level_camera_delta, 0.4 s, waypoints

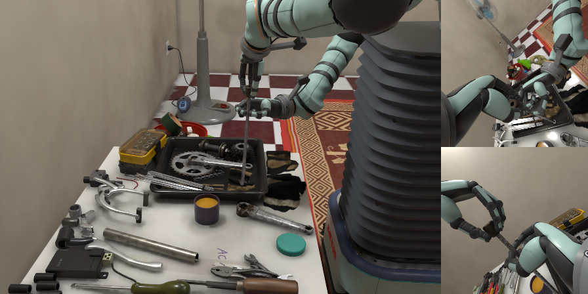R 57 365 855, -45 0 -90, -90 0 45, 0, tips 15 29 90, 16 44 91, 5 38 53. L 69 309 864, 0 100 -2, 28 -2 -96, 12, tips 12 -25 104, 18 -48 105, 3 -52 105. Camera 969, 0 46 89, 100 0 0

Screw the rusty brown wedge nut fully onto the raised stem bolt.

R500499501500500500501t502510495i501493496m500500500 L499499499501600499488t502485495i499510496m500505498
